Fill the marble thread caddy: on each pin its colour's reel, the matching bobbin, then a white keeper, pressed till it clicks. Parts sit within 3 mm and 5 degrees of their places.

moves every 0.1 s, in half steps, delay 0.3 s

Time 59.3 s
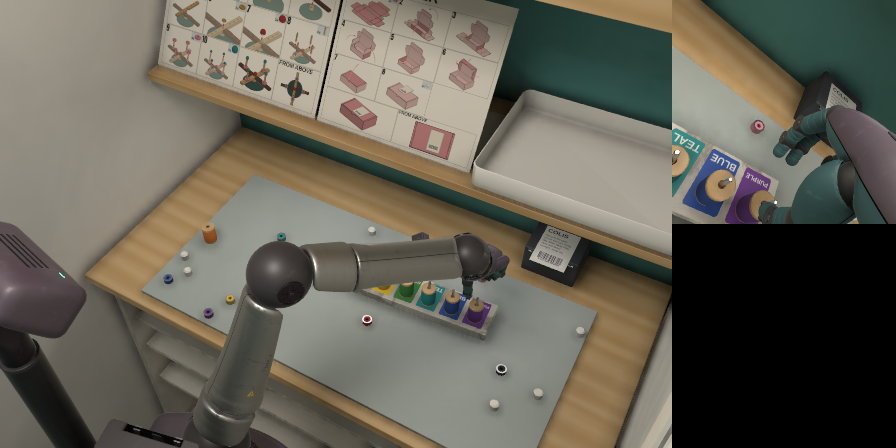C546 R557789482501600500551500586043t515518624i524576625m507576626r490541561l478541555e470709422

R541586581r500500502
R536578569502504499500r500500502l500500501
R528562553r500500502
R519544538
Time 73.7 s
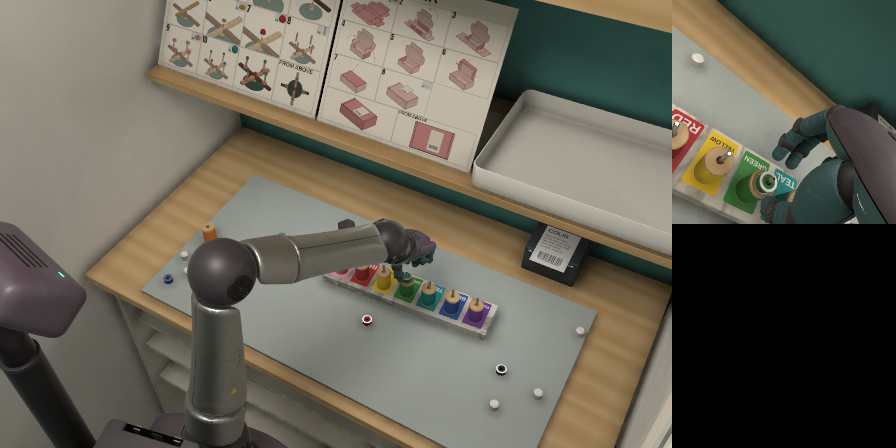C546 R524791493501600501550499587038t515521624i523574626m506574625r490542559l478540554e450702418

R430574451498500501500r500500502
R437594457r500500501l500500501
R449596464r500500501l500500501
R462590472500502502500
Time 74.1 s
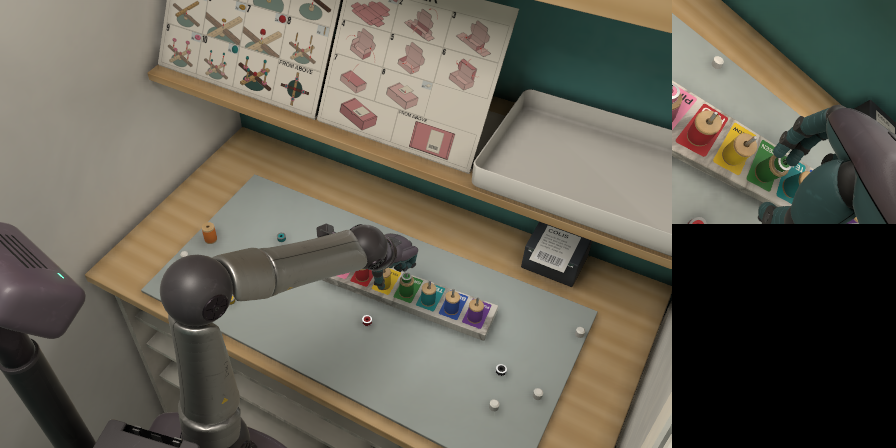C546 R513789486501600501550499587043t515518624i523576626m506576625r490540565l479538558e443699408

R474574479l500501501
R483556485
R490534491500500500500
hold
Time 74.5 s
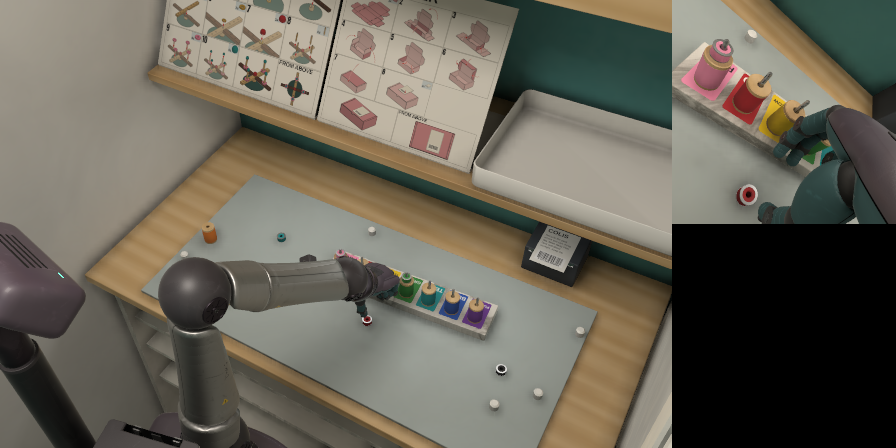C546 R505804481500600500550500587043t515517624i523576626m506576625r490540566l478538559e443699407

hold
hold
hold
hold
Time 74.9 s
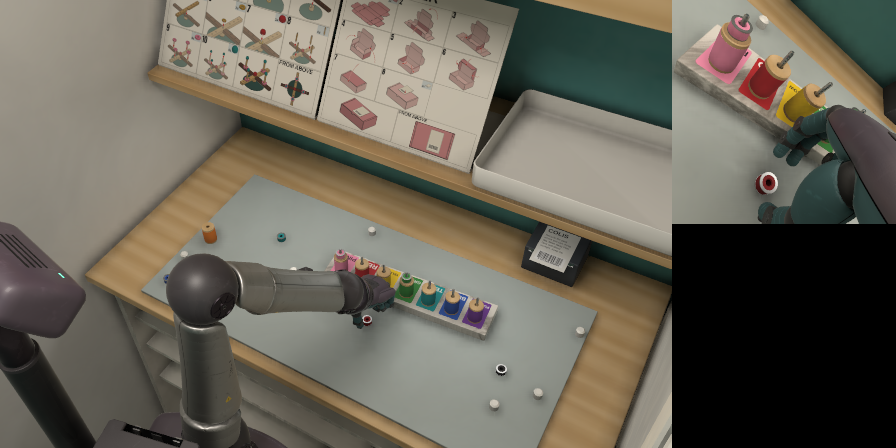C546 R503810479500600500550500586043t515517624i523576626m506576625r490540566l478539559e445699409

hold
R500512500t500512500i500487500m500488500
R500524500
R499530498t500512500i500486500m500487500
R500524498t500504500m500494500
Rt500503500m500495500
Rt500500499i500497499m500499499
